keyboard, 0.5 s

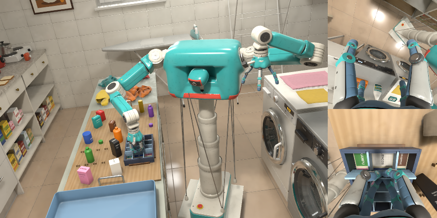R -256 935 1289, 0 100 0, -74 0 67, 2, tips 0 -8 122, 8 0 122, 0 8 122, -8 0 122. L 369 574 1227, 0 100 0, -95 0 31, 126, tips 0 73 123, 73 0 123, 0 -73 123, -73 0 123. Base. Camera 996, -6 47 88, 99 12 0

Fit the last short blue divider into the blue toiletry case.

R> f13 x2 thumb 0 -1 1 index 2 0 2 middle -1 1 2 ring -1 0 2
